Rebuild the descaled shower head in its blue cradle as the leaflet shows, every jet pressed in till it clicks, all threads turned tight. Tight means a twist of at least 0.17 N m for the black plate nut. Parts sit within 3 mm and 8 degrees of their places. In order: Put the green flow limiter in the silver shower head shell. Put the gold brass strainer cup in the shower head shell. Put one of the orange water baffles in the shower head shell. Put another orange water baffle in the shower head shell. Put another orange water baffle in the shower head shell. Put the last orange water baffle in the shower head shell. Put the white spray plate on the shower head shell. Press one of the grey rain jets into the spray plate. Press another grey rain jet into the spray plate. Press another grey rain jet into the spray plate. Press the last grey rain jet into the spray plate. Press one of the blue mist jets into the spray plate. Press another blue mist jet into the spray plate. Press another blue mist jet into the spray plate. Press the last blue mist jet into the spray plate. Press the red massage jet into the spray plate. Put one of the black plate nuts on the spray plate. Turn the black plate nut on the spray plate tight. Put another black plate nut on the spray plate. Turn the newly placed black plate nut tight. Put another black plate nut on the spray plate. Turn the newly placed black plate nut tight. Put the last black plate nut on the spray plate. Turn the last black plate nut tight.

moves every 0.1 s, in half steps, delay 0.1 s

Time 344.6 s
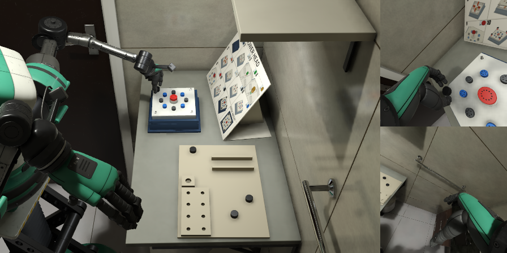C543 R462654361500600500598500482096t515488623i521606624m504606625r487607622l472604602e396673333 L466767588501600501502501400033t515477625i523429625m506430625r490460566l479461559e383698574

L501500498499394502500
L500500500501396503500
L498500499501396503500
L499500497500406500500
L501500498500426500500
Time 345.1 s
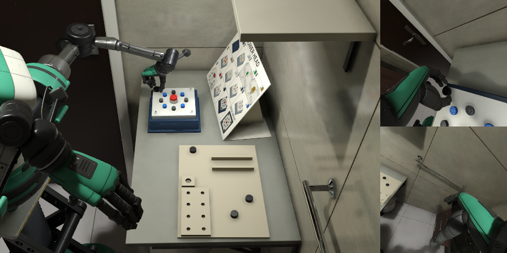C543 R462654361500600500598500482096t515488623i521606624m504606625r487607622l472604602e396673333 L466767588500600501581500442033t515477625i523429625m506430625r490460566l479461559e404704572

L500500500499452502500
hold
L500498500500496500500
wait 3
L500502500t500497500i500502500m500503500
L498504499500502500500t500494500i500504500m500505500
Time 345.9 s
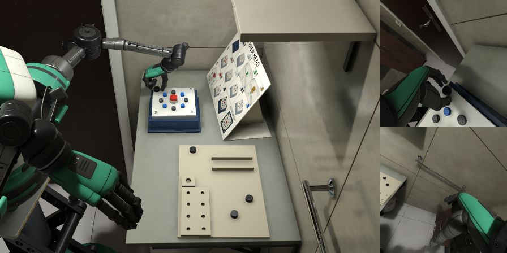C543 R462654361500600501598500482096t515488623i521606624m504606625r487607622l472604602e396673333 L466767588500600500592501460032t515477625i523429625m506430625r490460566l479461559e408705571

Lm500505500
L500500500500502500500t500495500i500504500m500505500
L500500500500504500500t500495500i500504500m500505500
Lt500501500i500504500m500505500
L499500502500502500500i500502500m500500499
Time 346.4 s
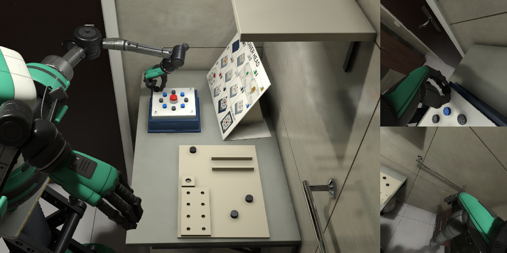C543 R462654361500600501598500482096t515488623i521606624m504606625r487607622l472604602e396672333 L466768588500600500591501458020t515471625i523435625m506436626r490460566l479461559e408704571

L499500502500506500500t500491497i500502499m500503498r500500499
L500500500500524500500t501482495i499504499m500506498r500500497l500500498
L500500500500546500500t502478493i499508497m500510496
L500498500498572499500i499509497r500500497l501500497
L500498500498594499500r500500497e437488515
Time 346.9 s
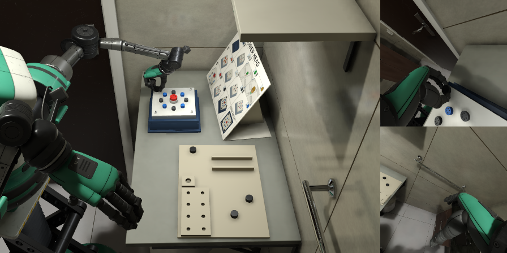C543 R462655361500600501598500482096t515488623i521606624m504606625r487607622l472604602e396673333 L466768588500600500578501437017t516468624i523436625m506438625r490460563l479461557e402703572

L498498499500602500500l501499498
L498498499500604500500r500500497l500500498
L498498499499604502500
L499498497497604501500t500482494r500499497l500500498e406478496
L499498497498604499500
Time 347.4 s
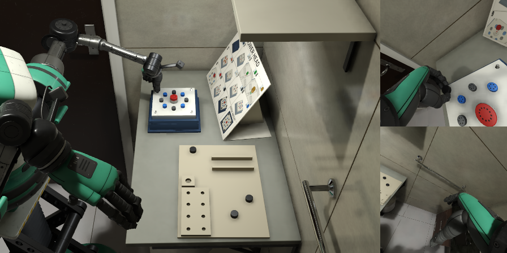C543 R462654361500600500598500482096t515488623i521606624m504606625r487607622l472604602e397673333 L466768588499600501495501400016t516468624i524436625m507438625r490460559l479460554e380698573

L498498499498604499500
L498500499497602501500r500499498l500499498
L498500499497598501500e445480483
L498500499497586498500
L499500497497574498500m499510496r499499499l500499499
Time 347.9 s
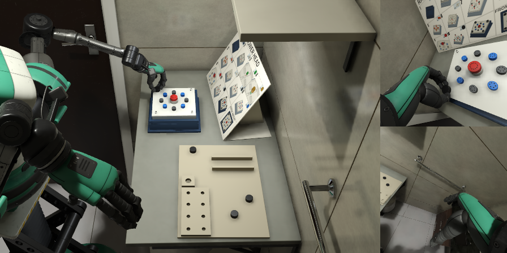C543 R462654361500600500598500482096t515488623i521606624m504606625r487607622l472604602e396673333 L466768588499600501417500444016t516468624i524436625m506437625r490458557l478459551e364692570

L499500497497566501500
L500500500497564501500
L500500500497566501500
L499498497497568501500
L499500497497578501500t498482494r500499500
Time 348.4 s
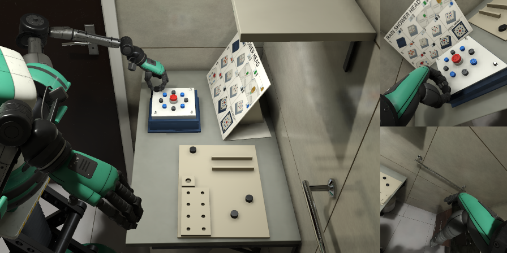C543 R462654361500600501598500482096t515488623i521606624m504606625r487607622l472604602e396673333 L466768589500600500400500502016t518468624i524436625m505438624r490458556l478458551e365697570

L499500497497594501500
L499498497499604502500t495482494m501508497
L499498497500606500500
L497498496497594501500t492482494
L496498495497574501500
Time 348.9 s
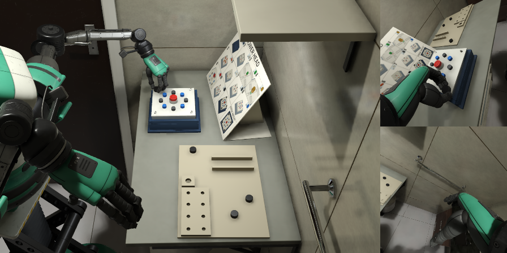C543 R462654361500600500598500482096t515488623i521606624m504606625r487607622l472604602e396673333 L466768589501600500436501577016t520468624i523435625m506440624r490457556l478458551e382705574

L496498495499548502500
Lt488483493i499510497m501506497
hold
hold
L493496496501502503500t491483494i499509498m501504498
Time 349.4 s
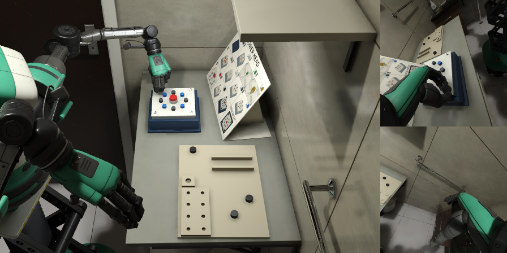C543 R462654361500600500598500482096t515488623i521606624m504606625r487607622l472604602e396673333 L467768589501600499459501591015t521468624i524436625m505441624r490457556l478458551e389705574

L494496494t494492498i499504499m500502499
L492496493501500503500t500501500i499500500m500499500
L492494493i500499500
L494492494501492503500t500501500i500498500m500497500
L495494497502456501500t500500499i501497500m500498500
L497498501502420501500t500501499i500496500m500497499
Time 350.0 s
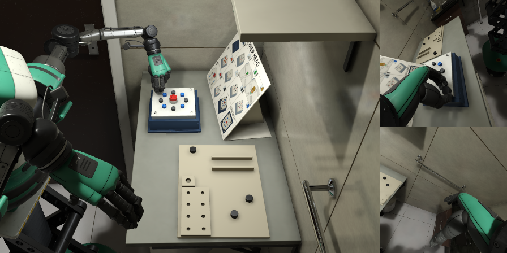C543 R462654361500600500598500482096t515488623i521606624m504606625r487607622l472604602e396673333 L466767588500600499454501589021t521472625i524434625m505438625r490457556l478458551e384705574

L497498501502402501500t497508499i500491500m501489500r500501502l500501501
L497500501503398499500t495510500i500493500m501487500r500502506l501502505
L500498500501402498500t496506500i500497500m501492501r500501504l500501504
L500498500501408498500t497501501r500503504l500501503e451454484
L501502498501434498500r500502504l501502503
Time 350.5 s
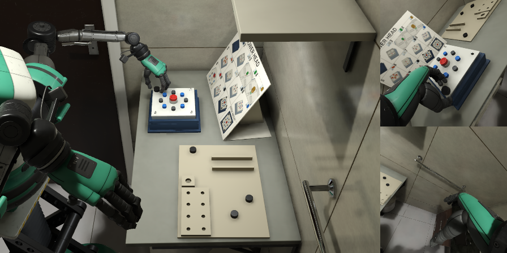C543 R462654361500600500598500482096t515488623i521606624m504606625r487607622l472604602e396672333 L466767588499600499402500522039t516480624i524426625m506426625r490459561l478460555e365697570

L501506498501470498500t499499500m500501500l501502503
L502508501501490498500
L501506503r500499502l500500502
L499506502i500499501
hold
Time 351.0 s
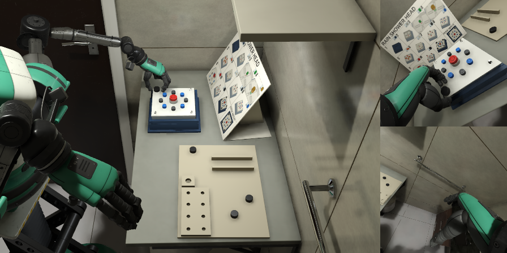C543 R462654361500600501598500482096t515488623i521606624m504606625r487607622l472604602e396672333 L466768588501600500400501500037t515479624i524428625m506427625r490460565l478462558e364694570

Ll501499501
hold
Li500500501
L497504501t500496500i500505500m500504500
L497502501i500505500
L497500501501502503500t500496500i500507499m500504500
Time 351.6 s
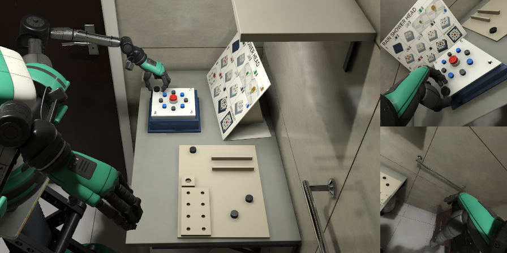C543 R462655361500600501598500482096t515488623i521606624m504606625r487607622l472604602e396673333 L466768588502600500400502500031t515477624i524431626m506430625r490460566l479461560e364694570

L499500502501504503500t500496500i500506500m500504500
L499500502t500496500i500505500m500504500
L500500500499504502500i500505500m500504500
Lt499496500i500506500m500504500
L500500500500502500500t499496500i500506500m500504500
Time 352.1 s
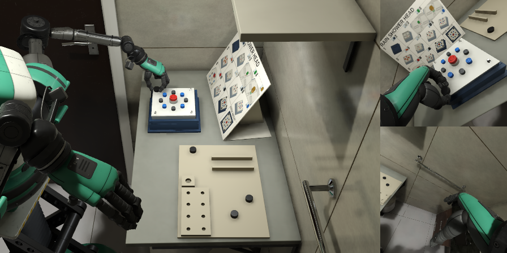C543 R462654361500600501598500482096t515488623i521606624m504606625r487607622l472604602e396672333 L466768588500600500400500503020t515472624i524438626m506435625r490460566l479461560e365695570

L498500499500502500500t499500500i500501500m501500500
L497502501500504500500t501491497i499505498m500504498r500500499l500500499
Lt502481494i498509496m500508496r500500497l500500497
L500500500500502500500t503477492i497512495m499511495
L500500500500520500500r500500497l501500497
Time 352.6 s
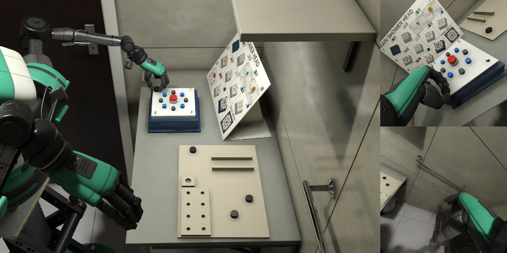C543 R462654361500600501598500482096t515488623i521606624m504606625r487607622l472604602e396672333 L466768588501600500400501505016t516469624i524440625m506436624r490460563l479461557e365695570

L499500502499550502500t502478492i498512496m499511496r500500497l501499497
L499500502499568502500m500511496
L499500502500574500500t499478492r500500497l500500498
L498500499500576500500t496481493i498512496m501507497l500500498
L498500499499576502500t493479492m500507497r500499497l500500498
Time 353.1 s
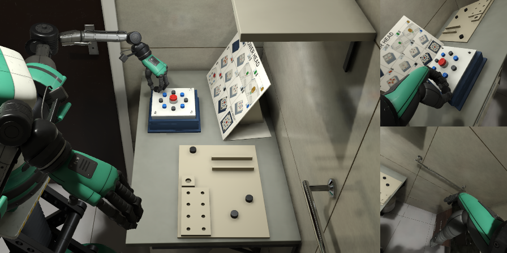C543 R462654361500600500598500482096t515488623i521606624m504606625r487607622l472604602e396672333 L466768588501600500418501558015t522469624i523439625m506440624r490460559l479460554e373704573

L497500498499576502500t492478492l500499498
L497500501502574501500t491479492i498513495
L500498500502556501500t490481493m501508497r500499499l500499499
L502498501500526500500i499508497m501510496l500499499
L503498502500508500500t490483493r499499499
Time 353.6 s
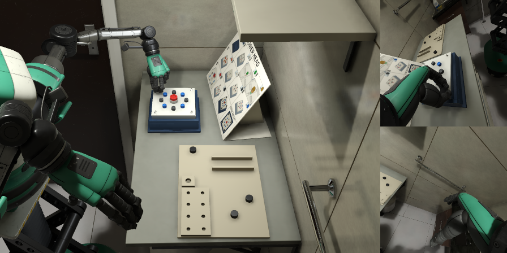C543 R462654361500600501598500482096t515488623i521606624m504606625r487607622l472604602e396672333 L465768588500600499458501591008t521465623i523445624m506438624r490458557l478459551e387705574

Lt490482492m500512495r499499499
Lt492483494i499505499m500511496
L502498501502498501500t495492497i500502499m500505498
L502496501t500501500i500499500m500499500r501501500
L503494499502496501500
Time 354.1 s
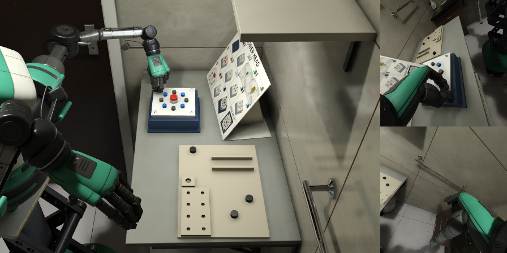C543 R462654361500600501598500482096t515488623i521606624m504606625r487607622l472604602e396672333 L466768588500600499458501591009t521466623i523445624m506438625r490458556l478458551e388705574

L503494499t500501500i500498500m500499500
L502494501t499501500i500498500m500498500
L502496501500498500500t499502500i500497500m500497500
L500498500500496500500t496510500i501486501m500491500r500501502l500501501
L500500500500496500500t493514500i500484501r499501506l501502506
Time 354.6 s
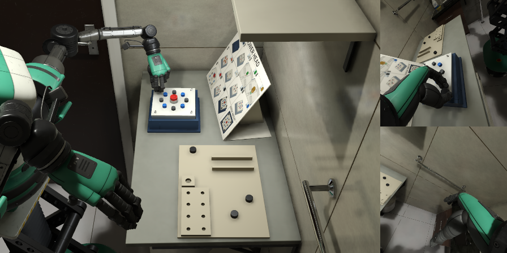C543 R462654361500600501598500482096t515488623i521606624m504606625r487607622l472604602e396672333 L466767588500600500456500590020t521471624i523439624m506432625r491459557l478459551e387705574

L500500500500472500500t493512500i500488501l500501504
L500500500500432500500t496504500l500501503
L497500501503406499500r500500502l500500502e409494491
L497498498503398499500r500500502
L499498497501402498500r500500502
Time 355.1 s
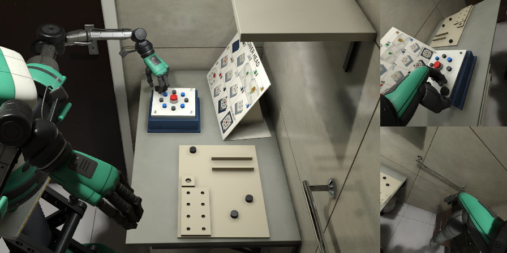C543 R462655361500600500598500482096t515488623i521606624m504606625r487607622l472604602e397673333 L466768588499600500413499549038t515480624i523427625m506427625r490460563l478460557e371703572

L501496498501410498500r500500502l500500502
L501498498501424498500r500500502
L501498498499456497500
L501500498499484497500r500500501l501500501
hold
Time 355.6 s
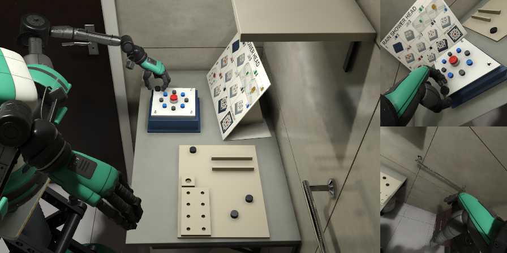C543 R462654361500600501598500482096t515488623i521606624m504606625r487607622l472604602e397673333 L466767588501600500400501497038t515480624i523427625m506427625r490460566l478460559e365692569

hold
L503502504500502500500t500498500i500503500m500503500
L506504506t500496500i500504500m500504500
L504504505500504500500i500504500m500504500
Lt500497500i500504500m500504500
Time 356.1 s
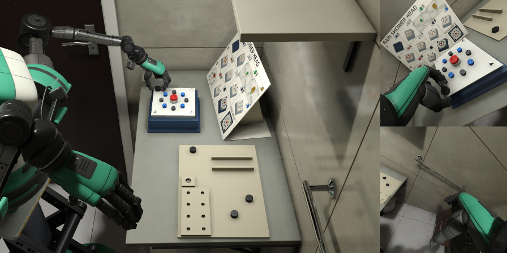C543 R462654361500600501598500482096t515488623i521606624m504606625r487607622l472604602e397673333 L467768589501600500400501499032t515477624i523431625m506431625r490460566l479460559e366693570

L502500501500502500500t500497500i500504500m500504500
L500500500500502500500i500504500m500504500
L500500500500504500500t500497500i500505500m500504500
Li500505500m500504500
L500500500500502500500t500497501i500505500m501504500
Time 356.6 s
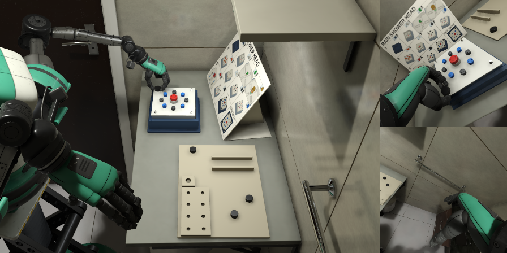C543 R462654361500600501598500482096t515488623i521606624m504606625r487607622l472604602e397673333 L467768589501600500400501501022t515474624i523437625m506436625r490460566l479460559e366694570

L498500499500502500500t500497501i500503500m501499500
L498500499499504502500t500496500i500499500m500499500
L498500499501508503500t500495499i500503499m500503499
L500502500502532501500t501487496i499508497m499509497r500500498l500500498
L500502500500558500500t502481493i498513496m499512495r500500497
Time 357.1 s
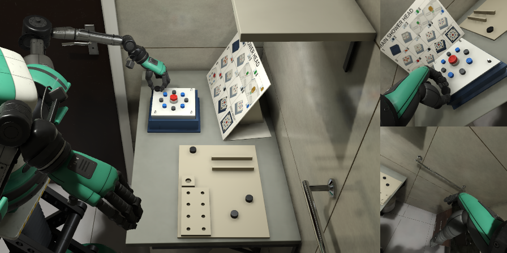C543 R462654361500600501598500482096t515488623i521606624m504606625r487607622l472604602e397673333 L467768589500600500401500512018t516471624i524439625m506437625r490460566l479460559e366696571

L500500500498572499500t501481493l501500497
L500500500497574501500t499480493m500510496r500500497
L500500500499574502500t497478492i498512496r500500497l501499498
L500500500502574501500t495477492i498513496l500500498
L500500500500576500500t492477492r500500497l500500498
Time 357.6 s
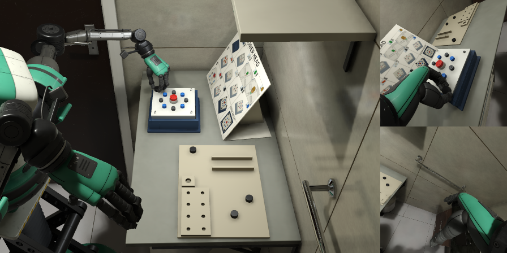C543 R462654361500600501598500482096t515488623i521606624m504606625r487607622l472604602e397673333 L467768589501600500429501570014t524470624i523439625m505442624r490460561l479460555e379704573

L498500499499572502500t488478492i499513496m500505498l500500498
L497500501502546501500
L498500499502518501500t484480492i499514495m501507497r500499498l500499498
L498500499t482480492r500499498
hold
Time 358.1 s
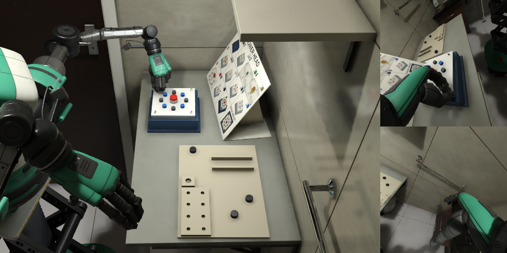C543 R462654361500600500598500482096t515488623i521606624m504606625r487607622l472604602e397673333 L467768589501600500456501590013t526468624i524439626m505442624r490459558l479459552e389705574

Lt491485495i498510497m501505498
L497498501t497494498i499503499m500502499
L496498500501500503500t503499499i499499500m500499500r500500501
L496496500502498501500t502500500i500499500m500499500
L497494501500490500500t501501500i500499500m500498500
L498496499500456500500t500502500i500498500m500497500
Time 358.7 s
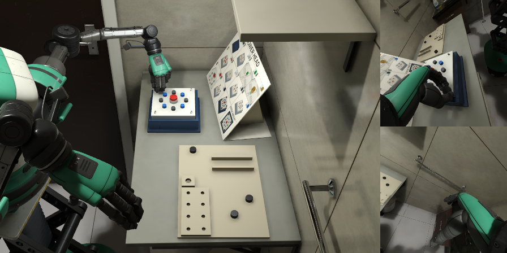C543 R462655361500600500598500482096t515488623i521606624m504606625r487607622l472604602e397673333 L467768589500600500455500589017t526470624i524437626m505441625r490459558l478459552e387705574

L497498498502418501500t498505500i500494499m500493500r500500501l500500502e420496497
L497496498503400499500t494507500i499491499m500489500r500500503
L498496499502396497500t492505500i499494499m501490500r500500504l500502505
L501498498501404498500t493502500i500498500m501496500l500501503
L503498499501412498500t495500500r500500502l500500503
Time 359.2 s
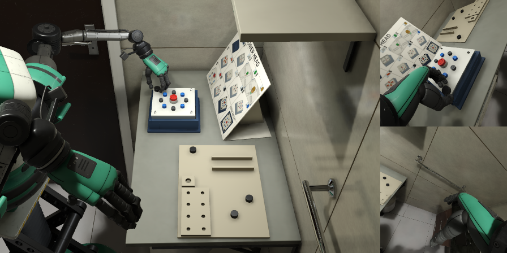C543 R462654361500600501598500482096t515488623i521606624m504606625r487607622l472604602e397673333 L466768589499600500406499533034t520477624i523429625m505429625r490459562l478460556e368699571

L504498497502434497500m501501501r500500502l500500502
L502496497500466496500t498500500
Lr500500502l500500501
Lr500500502l501500501
hold
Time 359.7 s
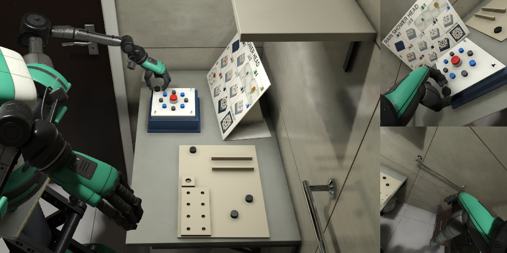C543 R462654361500600501598500482096t515488623i521606624m504606625r487607622l472604602e397673333 L467767588501600500400501495033t516477624i524429625m507429626r490460564l478460558e365692570

L500502500t500496500i500505500m500506500l501501501
L500504500
L498504499500502500500i500505500m500506499
L498502499500504500500t499497500i500505500m500506499
Li500505500m500505500
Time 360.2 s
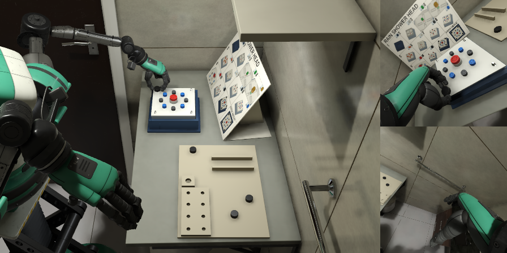C543 R462654361500600501598500482096t515488623i521606624m504606625r487607622l472604602e397673333 L467768588501600500400501496023t516473624i524435625m507436625r490460566l479461559e365693570

L500500500500502500500t500497500i500505500m500499500
L500500500500504500500t500502500i500505500m500499500
Lt500498500i499502500m500503499
L497502501499516502500t501490498i499504498m499507498r500500498l500499499
L497502501501544503500t501488498i499505498m499507498r500500497l500500497
